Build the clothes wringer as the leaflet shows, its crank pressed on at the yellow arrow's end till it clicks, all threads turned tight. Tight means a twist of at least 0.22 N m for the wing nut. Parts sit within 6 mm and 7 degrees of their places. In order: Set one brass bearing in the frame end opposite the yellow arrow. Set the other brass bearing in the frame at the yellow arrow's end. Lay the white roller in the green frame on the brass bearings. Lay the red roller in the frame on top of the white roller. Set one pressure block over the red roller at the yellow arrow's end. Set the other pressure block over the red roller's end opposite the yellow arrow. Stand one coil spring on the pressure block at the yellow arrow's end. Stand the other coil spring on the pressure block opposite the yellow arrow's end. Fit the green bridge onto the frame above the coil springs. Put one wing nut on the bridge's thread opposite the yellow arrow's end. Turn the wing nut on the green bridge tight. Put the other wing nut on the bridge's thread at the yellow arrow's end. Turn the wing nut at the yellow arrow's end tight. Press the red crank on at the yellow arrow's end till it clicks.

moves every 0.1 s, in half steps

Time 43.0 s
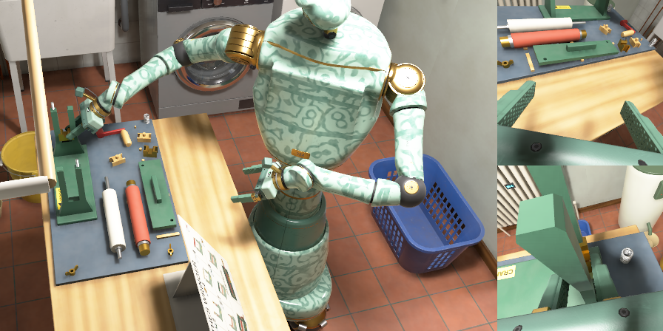C545 R381854619427565478471499596027e470811685 L521840564419553523527500596110e637806539

R502518500
R502510500
hold
hold
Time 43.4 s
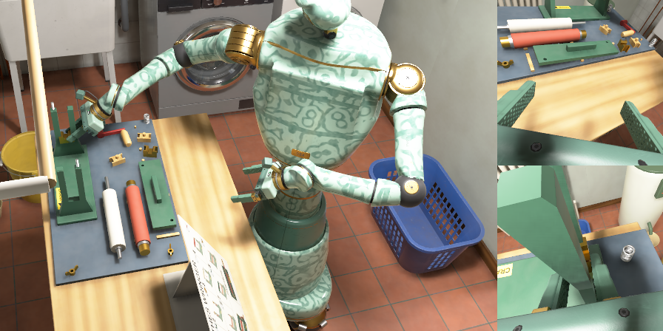C545 R381856619427565478471499596027e470812684 L521840564419553523527500596110e637805539

R500500500500500498522
hold
hold
hold
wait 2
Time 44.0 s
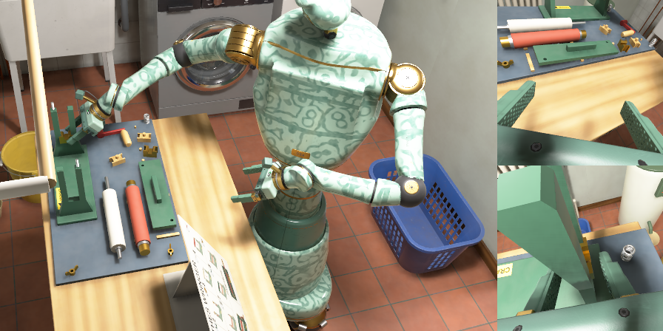C545 R381856619428566478471499596049e470811684 L521840564419553523527500596110e637806539

R519482508
R538466514
R554450517
R564444517
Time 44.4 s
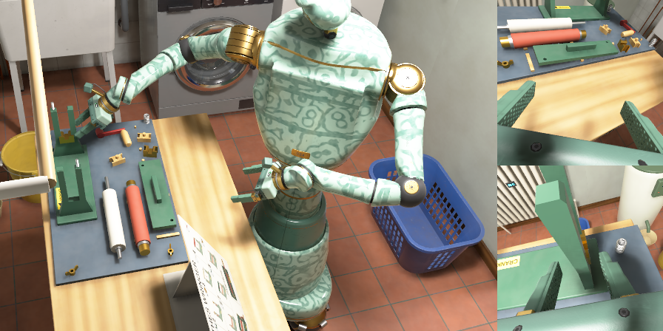C545 R388851622428566478471499596049e474810689 L521840564419553523527500596110e637805539

R574452519500502500500e548504536
R582468519500506500487
R591496514500510500500
R598520512500516500500
